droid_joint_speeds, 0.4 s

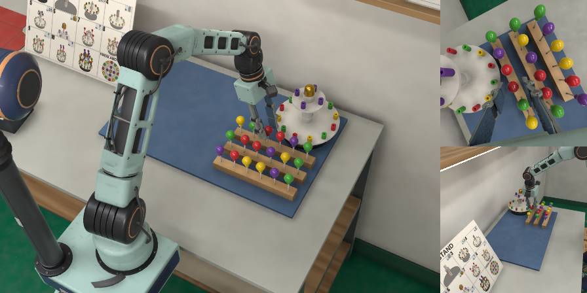R joints -9 35 -18 94 -7 54 98, 540 -116 106, -5 -27 -96, -98 18 1, 39. Torso joints 306. Base. Camera -441 -613 1421, 51 35 -78, 50 -87 -6

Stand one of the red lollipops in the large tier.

[0.00, 0.00, 0.00, 0.00, 0.00, 0.00, 0.00, 0.85, 0.000, 0.000, 0.000, 0.000]
